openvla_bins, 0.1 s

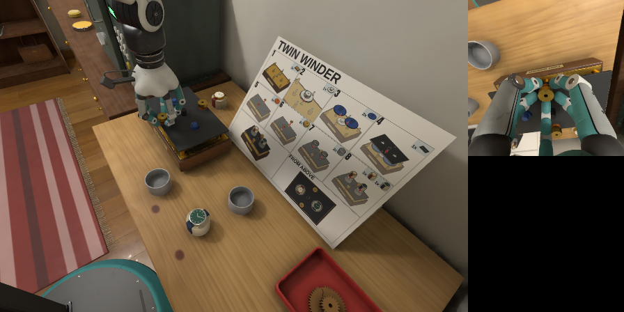R -187 -104 618, -6 65 75, 52 -62 58, 31, tips 0 -24 147, 22 -7 146, 13 19 146, -14 19 146, -23 -7 147. Camera 505, 5 -65 -76

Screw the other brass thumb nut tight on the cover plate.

128 128 128 130 102 98 50 128 128 128 128 128 128 128 128 128 128 128 128 128 128 128
